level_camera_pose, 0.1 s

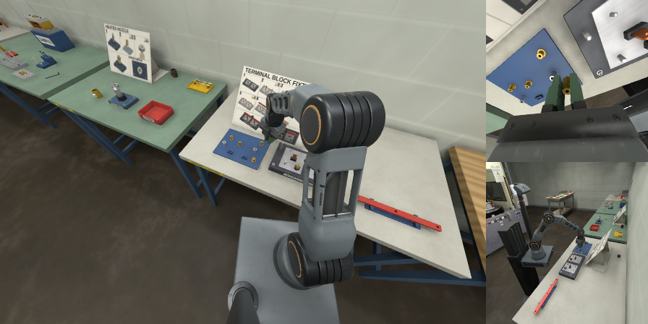R 122 551 498, 0 100 1, 68 1 -73, 13. Base. Camera 671, 0 83 56, 100 0 0
R531638374500600501568501427013 B500500500

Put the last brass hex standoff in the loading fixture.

R544638365500600500574500433000
